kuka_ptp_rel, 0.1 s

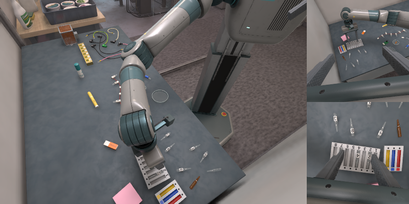R joints 55 42 -44 73 -108 104 76, 655 -395 85, -12 18 -98, 84 55 0, 72. L joints 159 20 -135 130 -3 5 -34, 462 -69 498, 29 -71 -64, -92 -39 1, 128. Torso joints 798. Camera 852 -386 652, -62 -7 -78, -14 99 2

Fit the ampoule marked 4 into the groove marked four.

R: PTP_REL {A1 1.30, A2 0.93, A3 -2.02, A4 0.54, A5 1.71, A6 -0.57, A7 0.66}
R: GRIP(90.1)
L: PTP_REL {A1 -0.05, A2 0.00, A3 -0.01, A4 -0.01, A5 -0.02, A6 -0.02, A7 -0.02}
